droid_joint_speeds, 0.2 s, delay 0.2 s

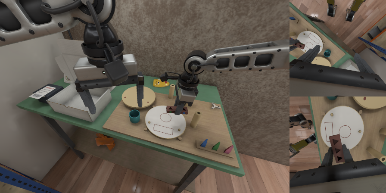R joints 114 53 -121 112 -80 70 -18, 416 -223 139, 3 8 -100, 95 -32 0, 30. L joints 105 17 -80 106 -72 100 -89, 341 10 282, 0 0 -100, 0 100 0, 110. Torso joints 400. Base. Camera 123 -18 483, 75 -16 -64, -21 -98 0

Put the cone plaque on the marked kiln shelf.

[-0.39, -0.27, -0.14, -0.03, -0.45, -0.38, 0.72, 1.00, -0.01, 0.01, -0.01, 0.02, -0.01, -0.01, 0.00, 0.00, 0.008, 0.000, 0.000, 0.00]
